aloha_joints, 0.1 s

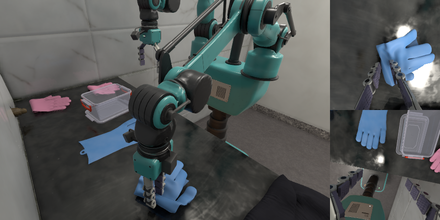R joints -9 17 129 0 90 9, 483 -103 204, 0 0 -100, 0 -100 0, 116. L joints 9 74 113 0 90 -78, 763 294 40, -1 0 -100, -93 -37 1, 27. Torso joints 203. Camera 921 508 450, -56 -65 -52, -76 64 2
[0.157, 1.286, 1.980, 0.000, 1.572, -1.353, 0.23, -0.165, 0.291, 2.257, 0.000, 1.568, 0.165, 1.00, 0.203]

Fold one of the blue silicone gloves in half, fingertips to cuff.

[0.157, 1.277, 1.983, -0.001, 1.568, -1.353, 0.35, -0.165, 0.291, 2.257, 0.000, 1.569, 0.165, 1.00, 0.204]
